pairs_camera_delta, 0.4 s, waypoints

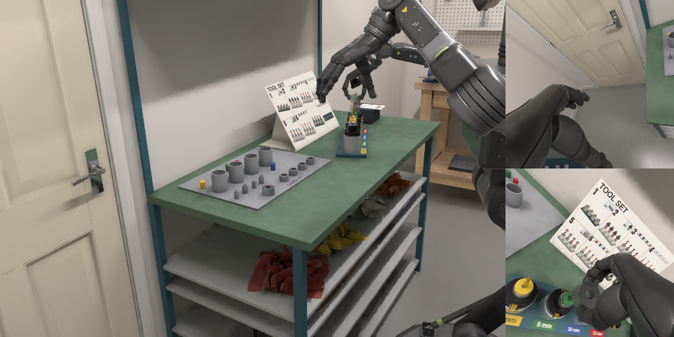R 420 -296 1905, 5 93 37, -88 -13 45, 35, tips 14 21 124, 24 70 125, 7 71 125, -10 43 56, -22 42 51. L 216 -169 1065, 5 93 36, 100 -5 0, 96, tips 15 12 123, 21 -106 124, 4 -106 125, -13 -107 122, -28 -104 102. Base. Camera 668, -5 -93 -37

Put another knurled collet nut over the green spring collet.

R: position x=-4 y=+34 z=+12 grip=-15 thumb thumb_x=+1 thumb_y=+13 thumb_z=-3 index index_x=-1 index_y=-7 index_z=-2 middle middle_x=+0 middle_y=-7 middle_z=-2 ring ring_x=+0 ring_y=+0 ring_z=+0 little little_x=+0 little_y=+0 little_z=+0 | L: position x=+0 y=+0 z=+0 rotation rx=+0.1 ry=+0.0 rz=+0.0 | base forward=+0 left=+0 turn_left=+0.0
